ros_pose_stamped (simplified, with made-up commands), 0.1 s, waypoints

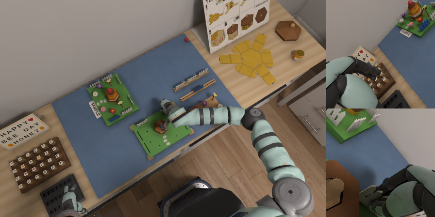R 600 -116 49, 6 -6 -100, 100 -7 7, 0, tips 13 34 105, 21 44 106, 6 46 105. L 419 353 251, 0 0 -100, -100 0 0, 81, tips 13 10 103, 18 -89 104, 3 -89 105. Base. Camera 304 80 1098, 27 -17 -95, -52 -85 0
right_pose: {position: {x: 0.6000, y: -0.1158, z: 0.0487}, orientation: {x: 0.731, y: 0.681, z: 0.002, w: 0.043}}
right_gripper: {position: 0.0000}
right_thumb: {thumb_x: 0.0126, thumb_y: 0.0343, thumb_z: 0.1045}
right_index: {index_x: 0.0206, index_y: 0.0444, index_z: 0.1057}
right_middle: {middle_x: 0.0062, middle_y: 0.0456, middle_z: 0.1051}
left_pose: {position: {x: 0.4187, y: 0.3534, z: 0.2508}, orientation: {x: 0.708, y: -0.706, z: 0.000, w: 0.001}}
left_gripper: {position: 0.0806}
left_thumb: {thumb_x: 0.0127, thumb_y: 0.0103, thumb_z: 0.1033}
left_index: {index_x: 0.0178, index_y: -0.0890, index_z: 0.1043}
left_middle: {middle_x: 0.0034, middle_y: -0.0895, middle_z: 0.1053}
base: {forward: 0.0000, left: 0.0000, turn_left: 0.000}

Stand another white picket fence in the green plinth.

right_pose: {position: {x: 0.6012, y: -0.1149, z: 0.0449}, orientation: {x: 0.731, y: 0.681, z: 0.013, w: 0.028}}
right_thumb: {thumb_x: 0.0145, thumb_y: 0.0475, thumb_z: 0.0986}
right_index: {index_x: 0.0186, index_y: 0.0377, index_z: 0.1025}
right_middle: {middle_x: 0.0048, middle_y: 0.0402, middle_z: 0.1019}
left_pose: {position: {x: 0.4182, y: 0.3531, z: 0.2511}, orientation: {x: 0.706, y: -0.708, z: -0.001, w: 0.000}}
base: {forward: -0.0008, left: -0.0008, turn_left: 0.000}
